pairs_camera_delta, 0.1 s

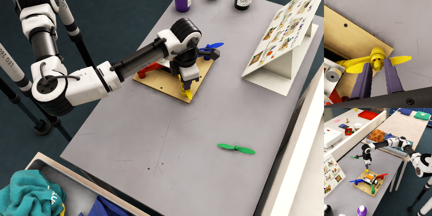R 76 -82 973, 7 49 87, 29 83 -48, 22. Base. Camera 896, -7 -49 -87

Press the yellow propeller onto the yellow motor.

position x=-1 y=-5 z=-10 rotation rx=+0.0 ry=-0.2 rz=-0.4 grip=+5 | base forward=+0 left=+0 turn_left=+0.0
